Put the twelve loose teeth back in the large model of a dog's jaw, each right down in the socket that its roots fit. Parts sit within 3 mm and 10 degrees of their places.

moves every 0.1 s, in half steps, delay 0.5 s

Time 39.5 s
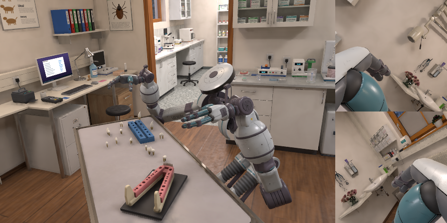C520 R423616684477531407404479517119t521487652i530630654m506630655e476707783 L517608511403522510514517598119t521513652i530370654m506370654e616708518

hold
R500496500 L500498500
R500490500e499492496 L500490500e496492501
R503480501e502486492 L503480501e493484500
R503470501e502476492 L503470501e494476502
R501462502e503468493 L503462501e496468501
R501454502e503460493 L503456501e497458499
R503448501e500454490 L500450500500500500500e499452498
R502444499e498450489 L500444500e498446497
R500450500e500454493 L500450500e499452498
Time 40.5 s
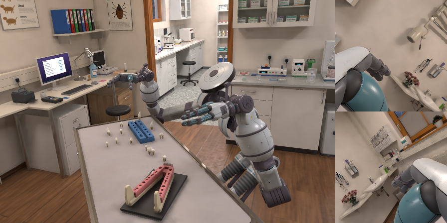C520 R423612684477531407404479517119t521487652i530630654m506630655e476704782 L518604511403522510514517598119t521513652i530370654m506370654e615704518

R500454500e502458496 L501454502e500456500
R500456500e504460495 L501456502e498458501
R500454500499500503500e505458497 L501454502e498458501
R500456500e505458497 L500454500e497458502
R500454500e505456497 L500454500e497458502
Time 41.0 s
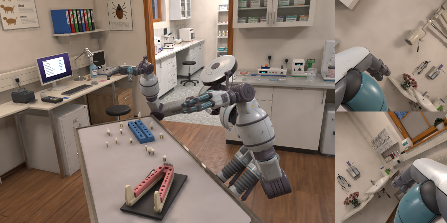C520 R424598684478531407404479517119t521487652i530630654m506630655e476692779 L518590511403522510514517598119t521513652i530370654m506370654e614691517

R500452500e504454495 L502452499e498458501
R503452501e504452495 L502452499499500503500e498456501
R503454501e505454497 L502454499e497460502
R500454500e505454497 L500456500e497458502
R500452500e505454497 L501454502e496454501
